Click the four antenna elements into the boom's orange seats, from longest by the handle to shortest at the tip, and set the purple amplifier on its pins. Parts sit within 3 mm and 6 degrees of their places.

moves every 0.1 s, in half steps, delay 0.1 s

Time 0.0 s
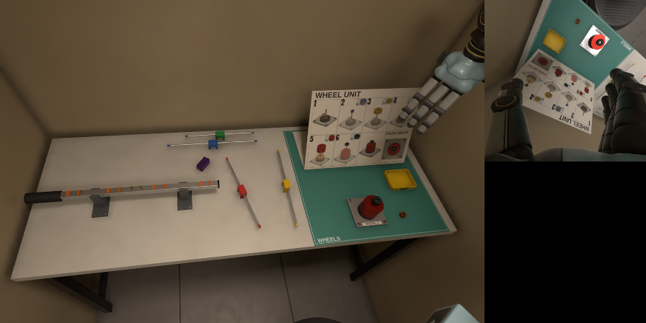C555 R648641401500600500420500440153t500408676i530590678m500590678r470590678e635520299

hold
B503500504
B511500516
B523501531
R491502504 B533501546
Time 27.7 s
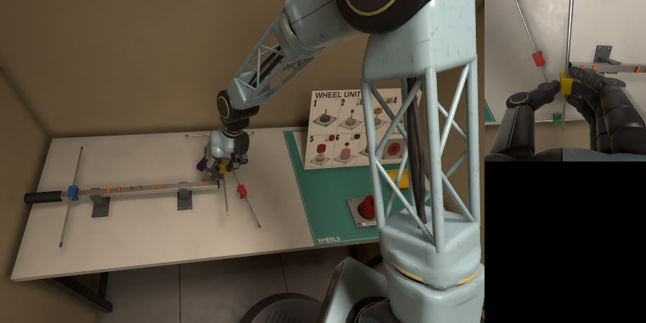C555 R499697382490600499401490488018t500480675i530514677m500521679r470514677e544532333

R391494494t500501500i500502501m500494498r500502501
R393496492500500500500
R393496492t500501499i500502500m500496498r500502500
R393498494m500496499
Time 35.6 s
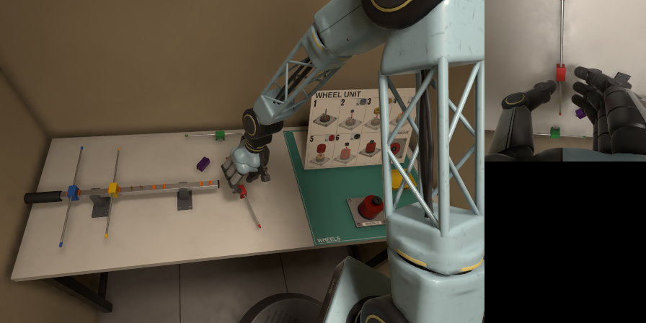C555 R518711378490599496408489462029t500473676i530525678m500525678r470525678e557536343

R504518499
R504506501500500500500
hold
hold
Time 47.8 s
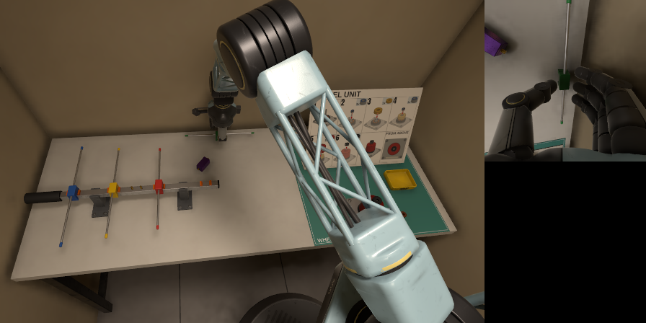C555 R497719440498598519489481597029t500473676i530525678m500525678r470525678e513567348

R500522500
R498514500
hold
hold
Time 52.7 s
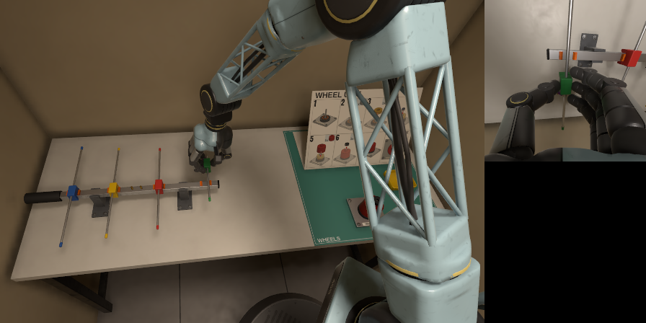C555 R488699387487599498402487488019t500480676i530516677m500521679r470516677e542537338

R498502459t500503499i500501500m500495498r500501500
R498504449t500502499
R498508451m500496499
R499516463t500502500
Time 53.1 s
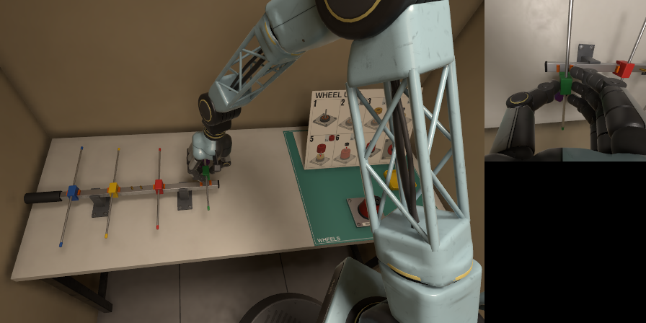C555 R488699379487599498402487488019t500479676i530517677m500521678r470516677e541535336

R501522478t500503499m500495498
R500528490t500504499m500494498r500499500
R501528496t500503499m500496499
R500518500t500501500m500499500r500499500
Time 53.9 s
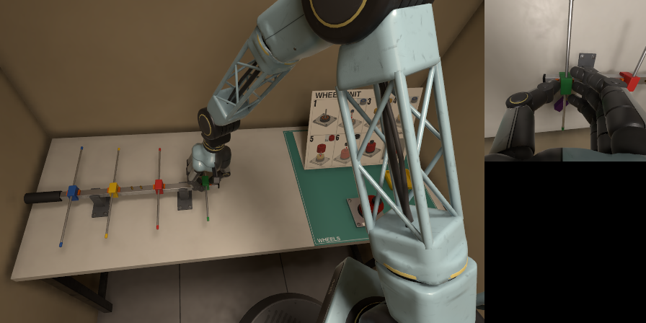C555 R488706375487599498402487488021t500479676i530517677m500523679r470517677e538537337

Rt500495500i500504500m500503500r500504500
Rt500494500i500504500m500504500r500505500
Rt500493500m500503500r500504500
Ri500502500m500501500
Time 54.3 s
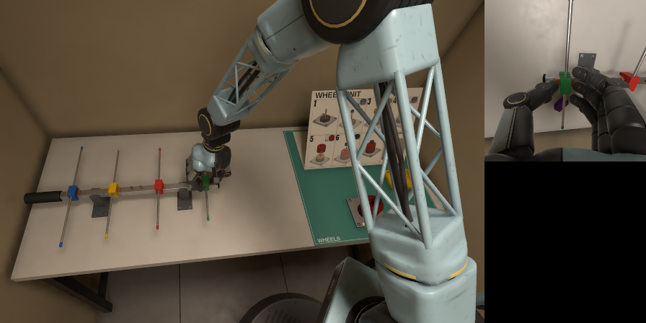C555 R488706375487599498402487488028t500474676i530521677m500526679r470521677e538537337

Rt500499500i500502500r500502500
Rt500501500m500499499
Ri500502501r500502501
hold
Rt500501500m500499500
R500496500
R496484499e493490486
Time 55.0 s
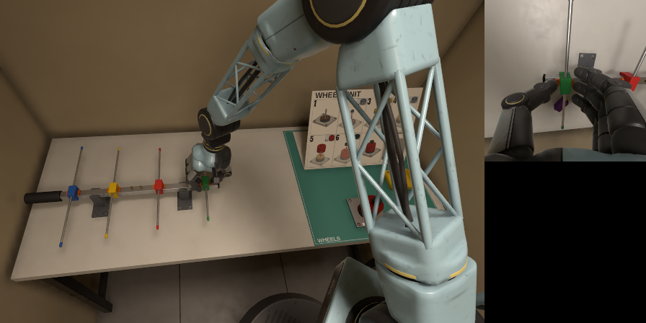C555 R488706375487599498402487488029t500473676i530524678m500525678r470524678e538537337

R490474498500500498500e490484478
R480472496e486486477
R472480496500500498500e482492480
R472492496500500498500e476500487
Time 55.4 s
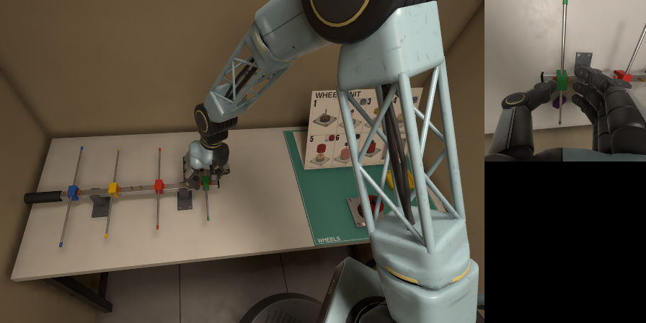C555 R486702374488599498401488488028t500473676i530524678m500524678r470524678e537534333

R475502495501500496500e475506493
R484512497e481512502
R494520499e488514508
R500522502e492514511
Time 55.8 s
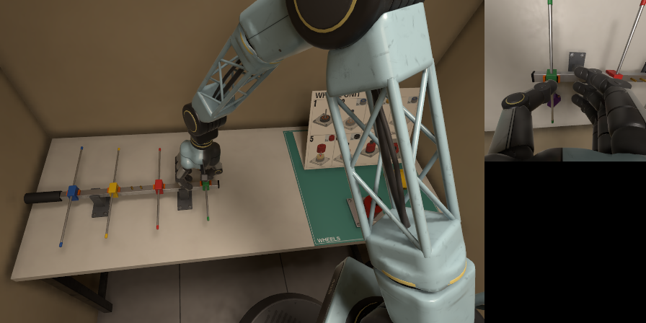C555 R481702374490599499401490488028t500473676i530524678m500524678r470524678e532535332

R496526501e491516513
Re495516513
Rt500497503
Rt500496503
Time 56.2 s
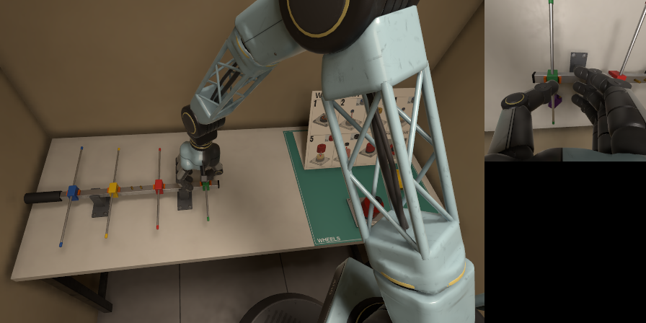C555 R481702374492600499401492488026t500475674i530524678m500524678r470525678e530536331

hold
R496522501t500496504
R498508502t500496504
R499492506t500493504i500503500m500503500r500503500
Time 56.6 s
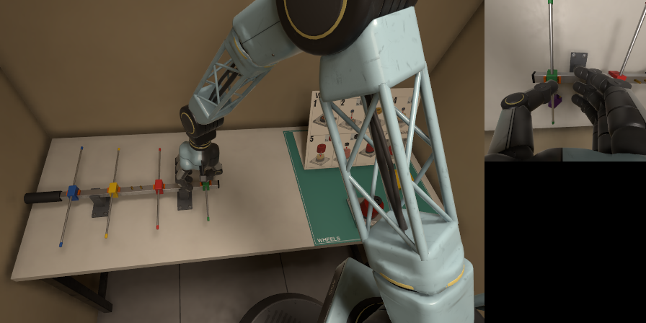C555 R481702374492600499401492488027t500475674i530524678m500524678r470525678e530536331

R505486534t500493503
R513486566t500495501r500502500
R513504584499506504500t500500499i500501500m500501500
R509528586500518502500t500502498
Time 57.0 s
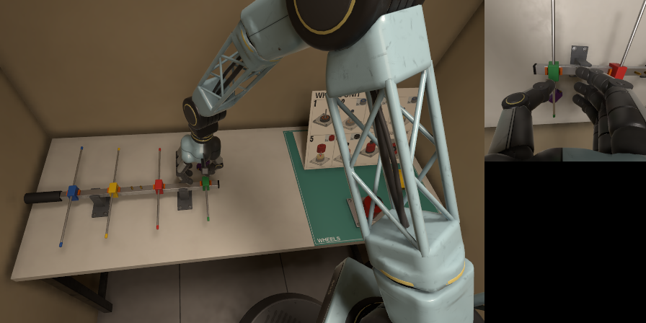C555 R482700380491600499401490488035t500469678i530527678m500527678r470527678e534536334

R506546571500538500500
R502550558500556500500
R500550549502564500500
R501548545502562500500
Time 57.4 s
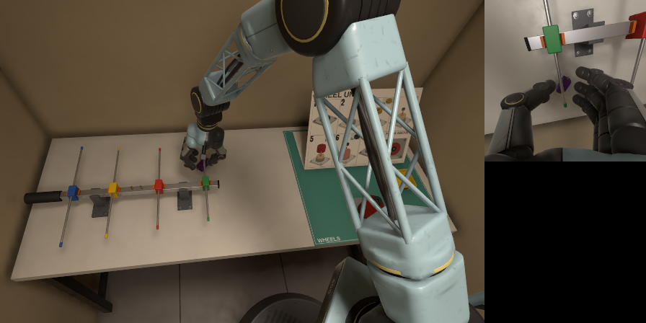C555 R483708396490600501401490514033t500471676i530527678m500527678r470527678e531546342

R501540537502550500500
R501530527502538500500
R499516514502522500500
R499508506502512500500
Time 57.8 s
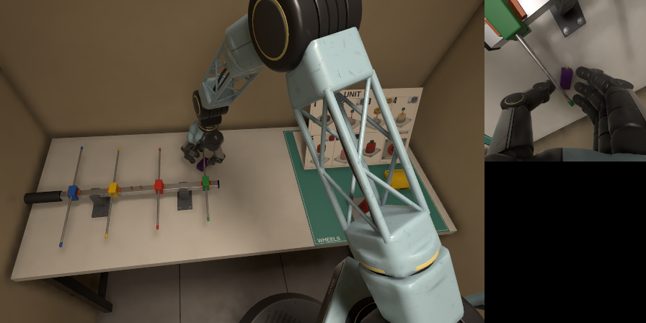C555 R483716404491599505413490549033t500471676i530527678m500527678r470527678e523553344

R499502504
hold
R500500500
hold
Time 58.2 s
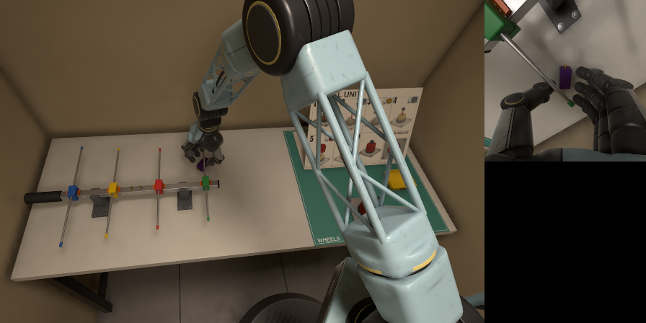C555 R483718406491599506416489553033t500471676i530527678m500527678r470527678e522554344

hold
hold
R500518502
R500536502498498500500
R498542502
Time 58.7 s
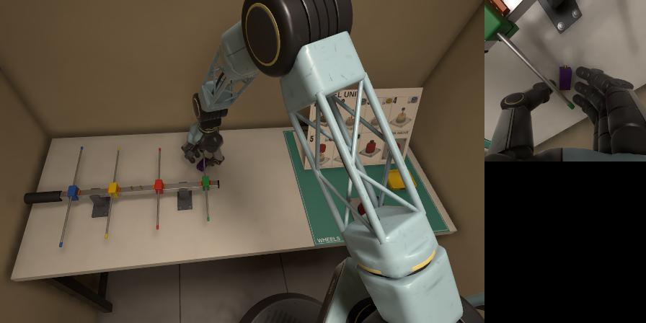C555 R483720406491599506416489553033t500471676i530527678m500527678r470527678e522555345

R498534502
R498518500
R500508500
hold
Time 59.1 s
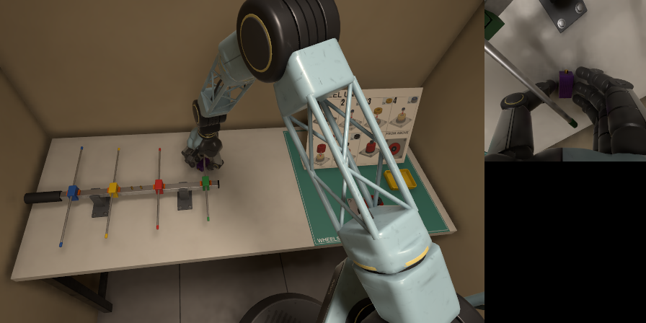C555 R483726406491600505416490553033t500471676i530527678m500527678r470527678e520560348

Rt500503500i500498500m500498500r500498500
Rt500506500i500495500m500495500r500495500
Ri500495500r500495500
Rt500505500i500495500m500495500r500495500
Rt500504499i500498500m500498500r500498500
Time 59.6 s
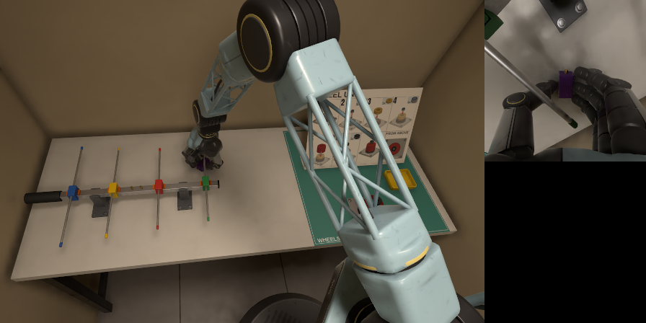C555 R483726406491599505416490553026t500475676i530524678m500524678r470523678e520560348

Rt500508497i500496499m500496499r500496499
R500496500t500513495i500494498m500494498r500494498
R502478498t500510496i500495498r500495498
R504462499t500509497i500495498
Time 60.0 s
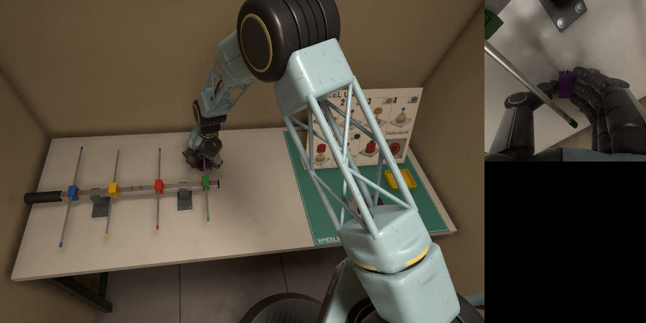C555 R483726406491599505416490553022t500477676i530521678m500523678r470521678e521560348

R502470498
R500488498t500508498
Ri500496499
hold
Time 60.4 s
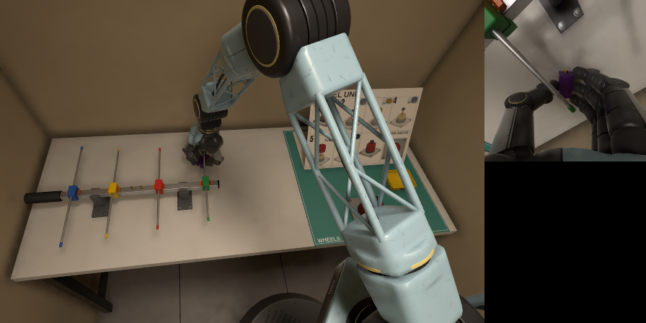C555 R483720406491599505416490553022t500478676i530521678m500522678r470521678e522556346

R501500504
R505498534t500508497r500497499e498510508
R510488561t500507497i500497499e505516515
R512462570t500507498m500496499e518502512
